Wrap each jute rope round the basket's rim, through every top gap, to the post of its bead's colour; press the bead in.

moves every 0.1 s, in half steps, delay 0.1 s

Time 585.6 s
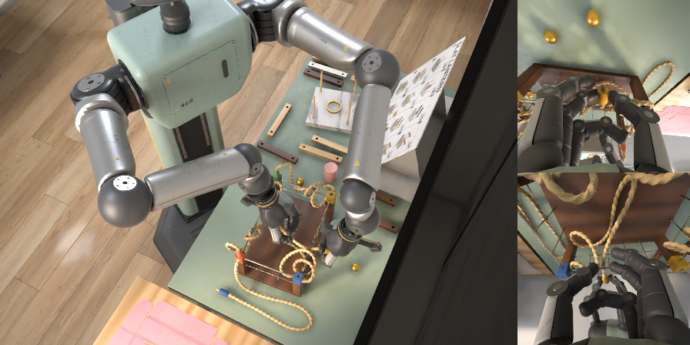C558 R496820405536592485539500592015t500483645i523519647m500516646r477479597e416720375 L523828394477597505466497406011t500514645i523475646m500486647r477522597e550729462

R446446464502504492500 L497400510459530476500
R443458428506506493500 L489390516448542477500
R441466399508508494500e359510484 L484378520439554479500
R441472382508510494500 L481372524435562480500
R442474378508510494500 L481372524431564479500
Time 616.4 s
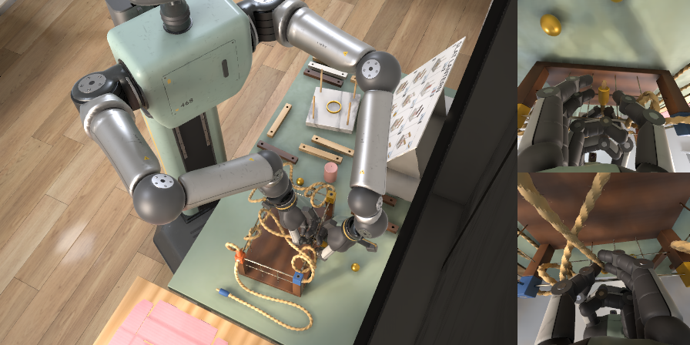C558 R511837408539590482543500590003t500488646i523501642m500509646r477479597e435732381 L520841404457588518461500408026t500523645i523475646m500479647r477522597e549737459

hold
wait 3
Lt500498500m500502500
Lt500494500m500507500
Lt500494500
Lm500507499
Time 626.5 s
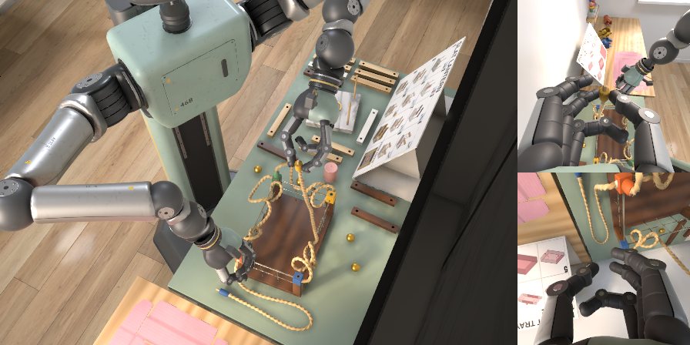C558 R472803371544589488550486586015t500484645i523519647m500516647r477479597e368722374 L505736401469556423409506541011t500516645i523475646m500487648r477522597e561699525

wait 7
L517496515501498502500e502506515
L532494527505496505500e506514533
L540492536506494508500e508520538
L540492534506494508500e509522534
L539492531506494508500e508522531
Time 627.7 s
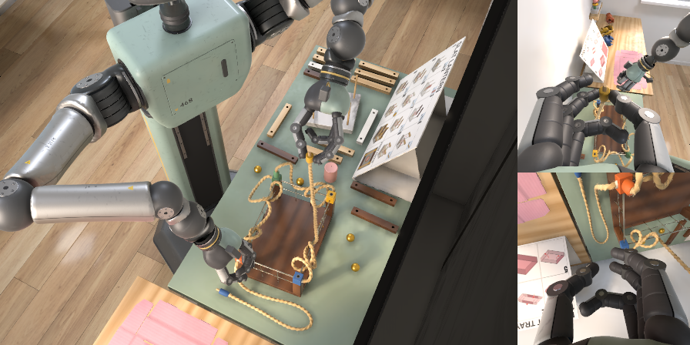C558 R472803371544589488550486586015t500484645i523519647m500516647r477479597e368722374 L512735406469557424408500538011t500516645i523475646m500487648r477522597e562702531

L537492531506494508500e506522531
L537490531506494508500e504520530
L537490531506494508500
L537492531506496508500
L537492533506496508500
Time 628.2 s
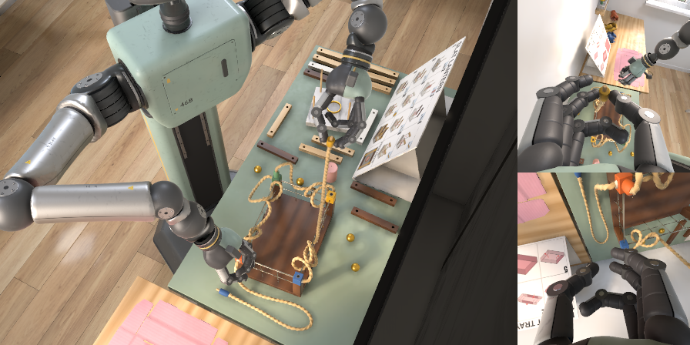C558 R472803371544589488550486586015t500484645i523519647m500516647r477479597e368722374 L522734414468559425406491533011t500516645i523475646m500487648r477522597e563708540

L539492533506494508500
L535492530505494505500e506526514
L522494518503496503500
hold
hold
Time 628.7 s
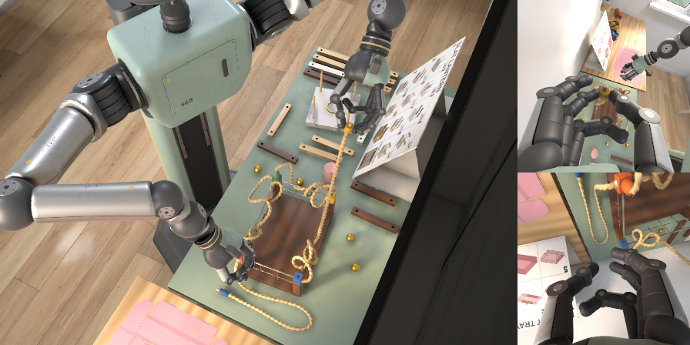C558 R472803371544589488550486586015t500484645i523519647m500516647r477479597e368723374 L531732421468560426405485528011t500516645i523475646m500487648r477522597e565715546

hold
hold
hold
L501484504
L502470507
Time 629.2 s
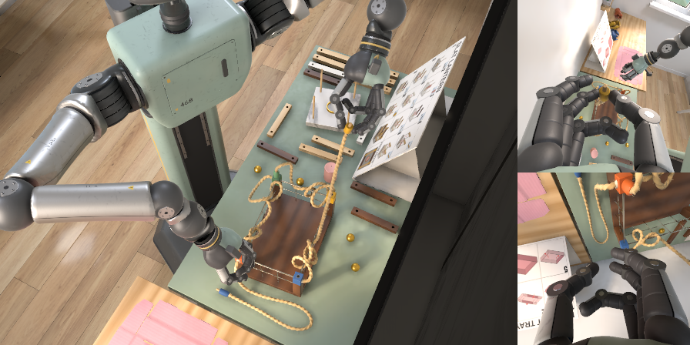C558 R472803371544589488550486586015t500484645i523519647m500516647r477479597e368722374 L531732420468560427405485528011t500516645i523475646m500487648r477522597e565714546

L502464507
L500466506
L499478504
hold
hold
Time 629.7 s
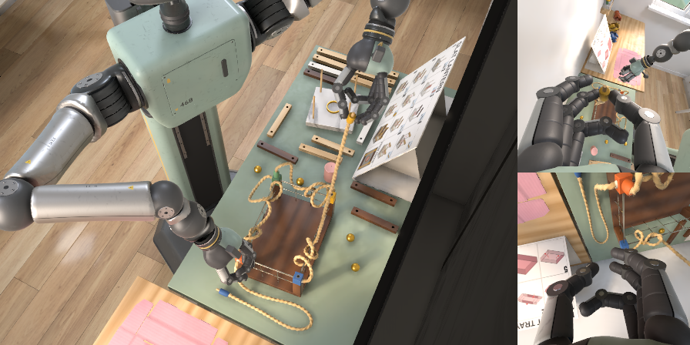C558 R472803371544589488550486586015t500484645i523519647m500516647r477479597e368722374 L532725421468560427405485528011t500516645i523475646m500487648r477522597e564712545

hold
hold
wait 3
L501484504
L502472507
L500468506
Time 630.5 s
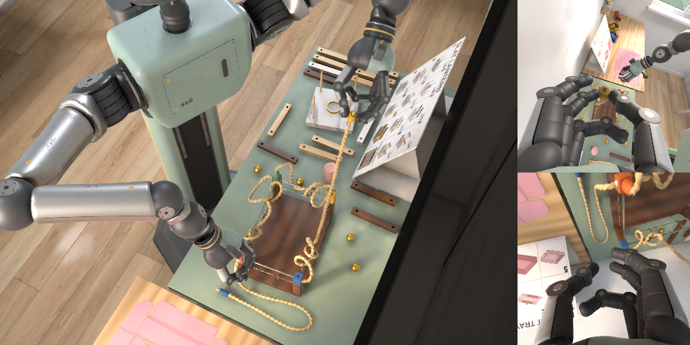C558 R472803371544589488550486586015t500484645i523519647m500516647r477479597e368722374 L532723422468560426405485528011t500516645i523475646m500487648r477522597e563712545

L500470506
L501480504
hold
hold
hold
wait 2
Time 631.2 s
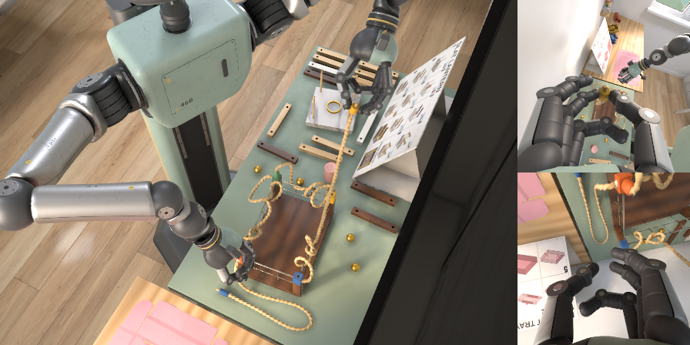C558 R472803371544589488550486586015t500484645i523519647m500516647r477479597e368722374 L533719422468560427405485528011t500516645i523475646m500487648r477522597e563709545

hold
R505498514 L440510508507496504500
R511498528 L382522515515492506500
R509498534 L358528519517490505500
R507500533 L360530518517490507500
R509500527 L376536514522488510500
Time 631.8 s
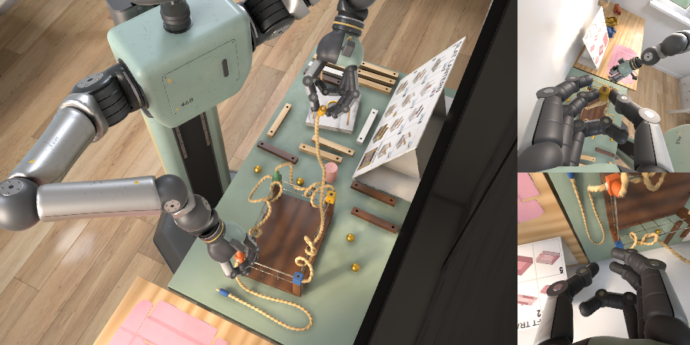C558 R475803376544589488550487586015t500484645i523519647m500516647r477479597e371722373 L513723425470565430405480522011t500516645i523475646m500487648r477522597e561704542

R510500525 L391546512528486512500
R509498521 L416560504537480516500
R505498514 L442576499549472520500
R502498507 L473590493560466525500
L495600488567462529500e494494403
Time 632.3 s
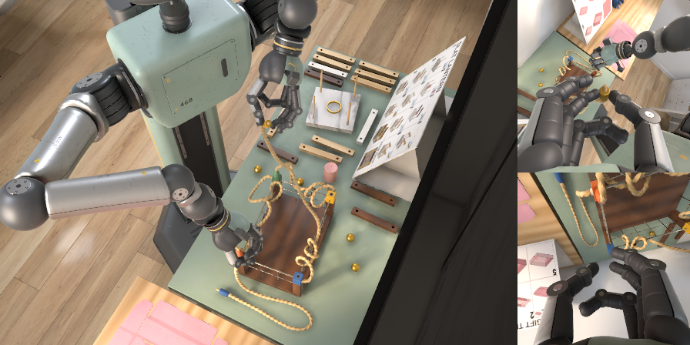C558 R477803381544589488550487586015t500484645i523519647m500516647r477479597e375721373 L488738427472580448406465497011t500516645i523475646m500487648r477522597e554691525

L516608486569460529500e502512403
L531610486569460527500e509530405
L545610486567460527500e514546411
R500496508 L556610484565462526500
R506492524498500501500 L559610487562464525500
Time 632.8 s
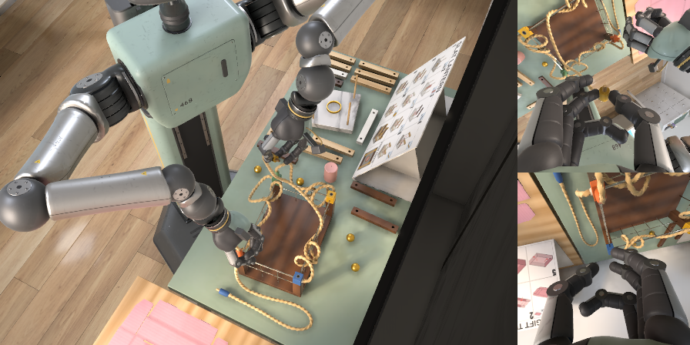C558 R477803381544589488550486586015t500484645i523519647m500516647r477479597e375720373 L492767424460591493428464440011t500516645i523475646m500487648r477522597e556696500

R515490544495500503500e545472504 L559608489554468521500
R525484567492500506500 L555606490545474517500
R530478587490500508500 L550602491538478514500
R535474599488500507500 L545596494532480513500
R534476603486500506500e628436546 L541592495528482510500
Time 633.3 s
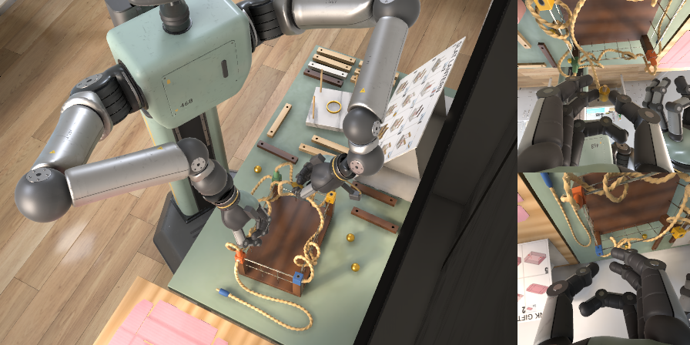C558 R482800394541590484550493586015t500484645i523519647m500516647r477479597e390712374 L507796420441578521454490412011t500516645i523475646m500487648r477522597e558713481

R521484568 L526556497515490504500
R506492524498500501500 L508518500504498501500
hold
hold
R498500499
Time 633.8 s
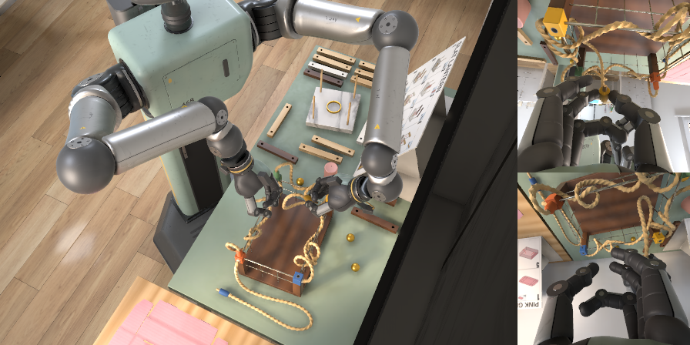C558 R487797408538590478550500586015t500484645i523519647m500516647r477479597e408703381 L513809420436572527462500408011t500516645i523475646m500487648r477522597e557722474

hold
hold
L499496502
hold
hold
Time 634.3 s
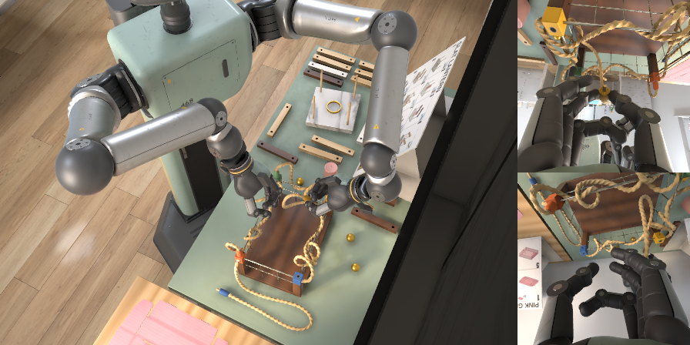C558 R487797408538590478550500586015t500484645i523519647m500516647r477479597e407703381 L513809419436572527462500408011t500516645i523475646m500487648r477522597e557722474

hold
hold
R524510542500490500500
R549522580500482500500
R560530583500482500500
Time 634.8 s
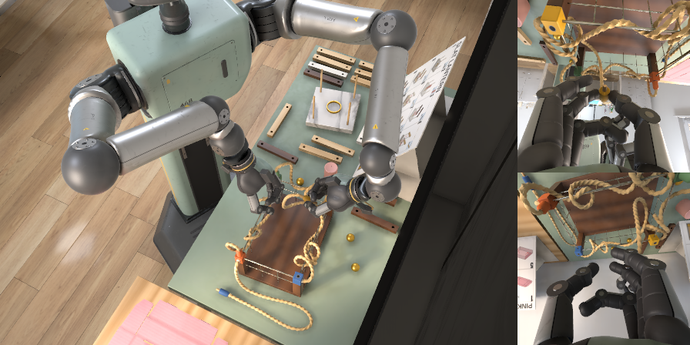C558 R490798413539590480546500589015t500484645i523519647m500516647r477479597e411703382 L513809419436572527462500408011t500516645i523475646m500487648r477522597e557722474

R560532562500486500500e582518527 L501500502
R550532530500492500500
R536526504
R516516494
R503504497
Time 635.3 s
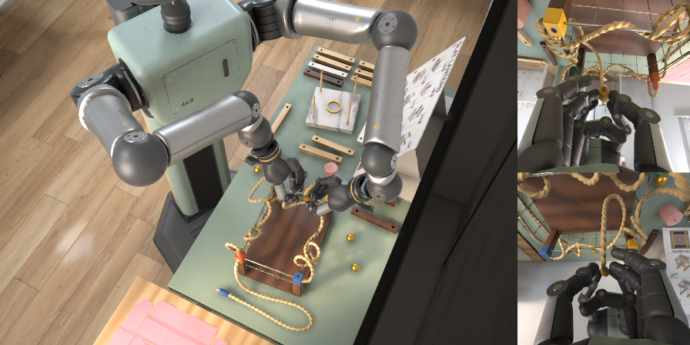C558 R504807423540590483539500592015t500484645i523519647m500516647r477479597e430708387 L513809419436572527462500408011t500516645i523475646m500487648r477522597e557722474

hold
hold
Rt500507500i500491500m500492500
Ri500484496m500488497
Rt500506500i500484495
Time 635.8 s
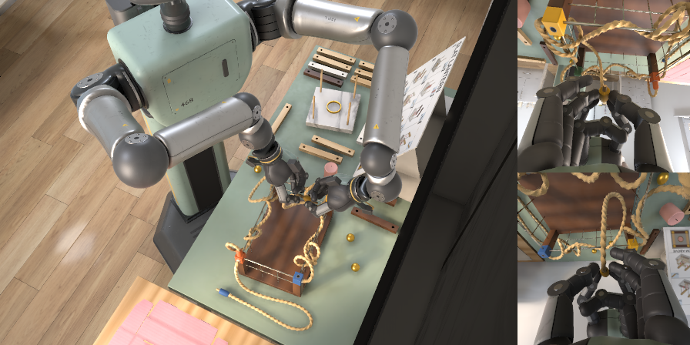C558 R504807423540590483539500592006t500487645i523513646m500511647r477479597e431708387 L513809419436572527462500408011t500516645i523475646m500487648r477522597e557722474

Ri500488496
Ri500494498m500495498
hold
hold
hold
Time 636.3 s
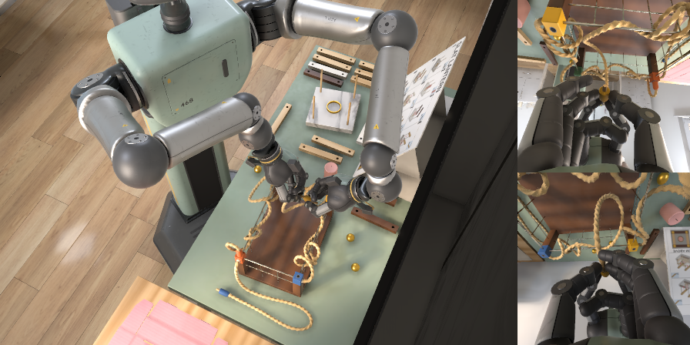C558 R504807423540590483539500592003t500489645i523501642m500510646r477479597e431708387 L513809419436572527462500408011t500516645i523475646m500487648r477522597e557722474

hold
hold
hold
R498498499
hold
hold
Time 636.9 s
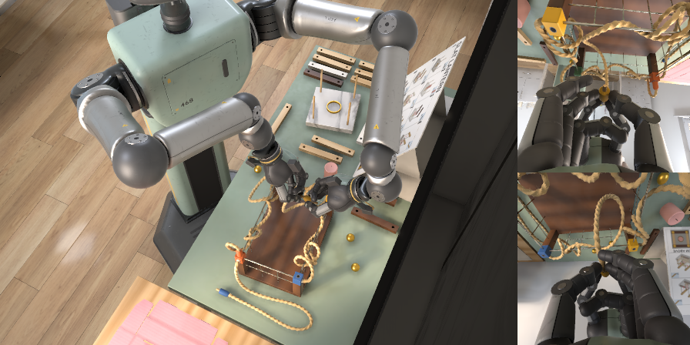C558 R504807423540590483539500592003t500489645i523501642m500510646r477479597e430708387 L513809419436572527462500408011t500516645i523475646m500487648r477522597e557722474

hold
Lt500508500m500494500
Lt500509499m500495499
Lm500495499
Lt500507500m500494500
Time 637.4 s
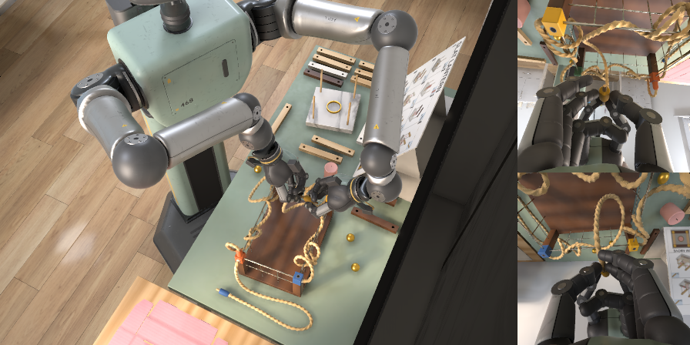C558 R504807423540590483539500592003t500489645i523501642m500510646r477479597e430709387 L513809419436572527462500408018t500520645i523475646m500484647r477522597e557722474

Lt500502500m500496500
Lt500499501
hold
hold
Lt500499500
hold
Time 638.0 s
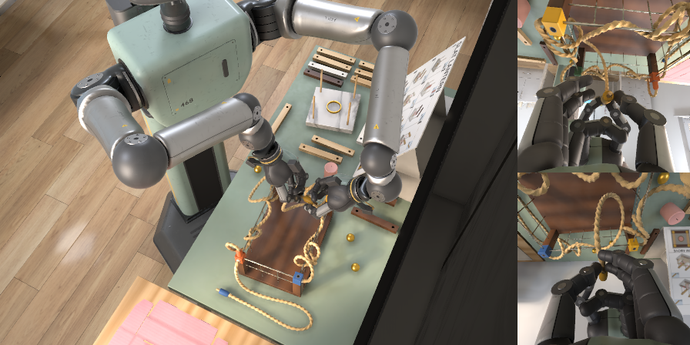C558 R504807423540590483539500592003t500489645i523501642m500509646r477479597e430709387 L513809419436572527462500408027t500523645i523475646m500479647r477522597e557722474

hold
hold
hold
L496498501
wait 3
R491516502500498500500 L532508490494500484500
R483534502 L566518479488500468500
R481552501499496502500 L570532478483498462500
R485564500 L559550483484498460500e502504501
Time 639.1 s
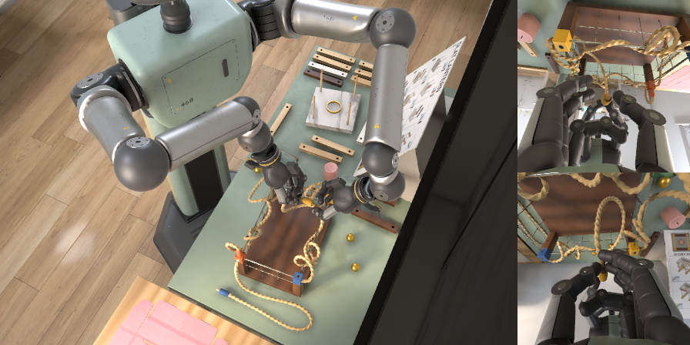C558 R503810423540590484538500593003t500489645i523501642m500509646r477479597e431711386 L520811417444580523462500408027t500523645i523475646m500479647r477522597e555719473

R493578504 L544566491487500465500e505522495
R496588505500498500500 L530574496489500472500e510538494
R500592508e532568498 L514578502493500481500e514552494
R501588511e532568503 L505574505496500491500
R502554509e516542500 L499546504
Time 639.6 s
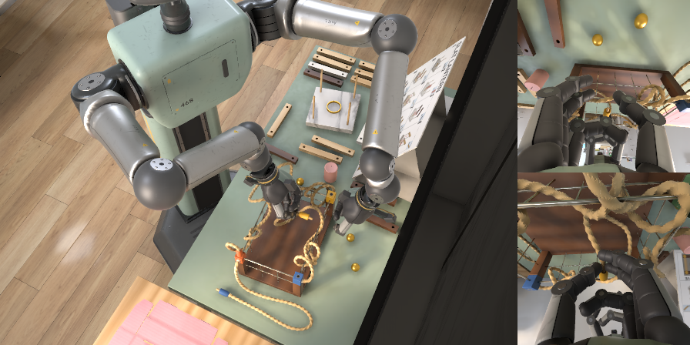C558 R501832424539591484536501593003t500488645i523501642m500509646r477479597e437726384 L532829414468594513462500408027t500523645i523475646m500479647r477522597e558725473

R499518504
hold
hold
R498498501
hold
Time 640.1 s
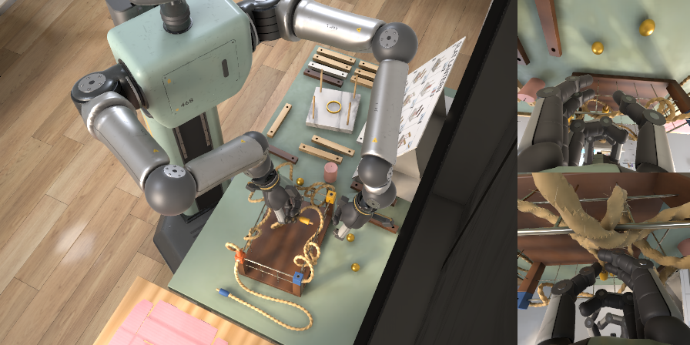C558 R501839425540590484536501593003t500488645i523501642m500509646r477479597e440731385 L532835415470594513462500408027t500523645i523475646m500479647r477522597e558729473

hold
L498498499
hold
hold
hold
R507492498499500498500 L486504506501502502500
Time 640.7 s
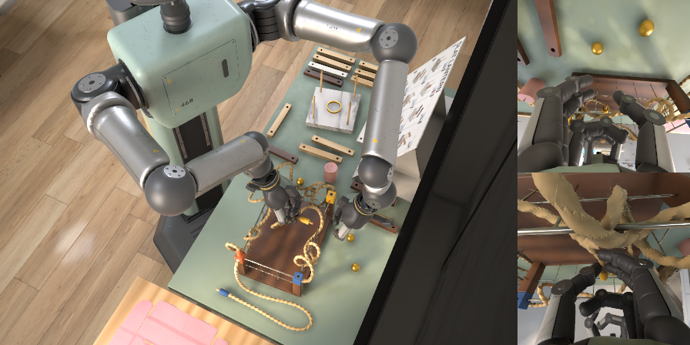C558 R501839425540590484536500593003t500488645i523501642m500509646r477479597e440731385 L532835414469594513462500408027t500523645i523475646m500479647r477522597e558729472

R517488492497500497500 L476510510503502505500
R524492488 L479508502502502507500
R531498486499500498500 L485504494502500507500
R533502486499500496500 L488502491503500505500
R531502486499500496500 L487502494503500505500
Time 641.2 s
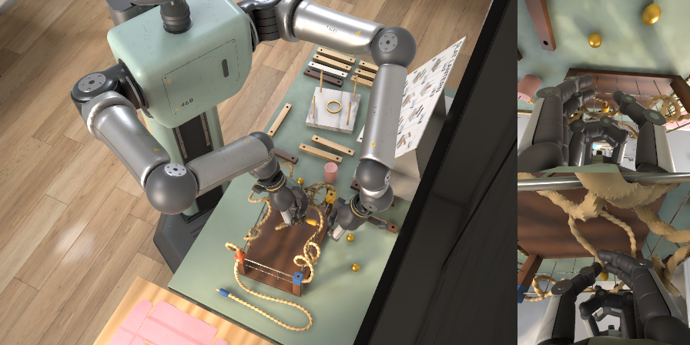C558 R507838422541589483536501593003t500488645i523501642m500509646r477479597e441731385 L528837415465593515461500408027t500523645i523475646m500479647r477522597e558731471

R531500486497500495500 L488500499
R530498488498500493500 L489500501501500502500
R519498493 L493498502
L495498503
hold
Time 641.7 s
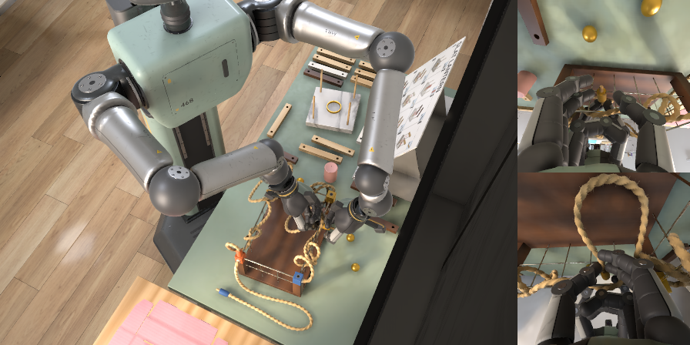C558 R515839419545587482536501593003t500488645i523501642m500509646r477479597e442733385 L526837414463591517461501408027t500523645i523475646m500479647r477522597e557732469

hold
hold
hold
L492504506497496495500
L489508509494492490500
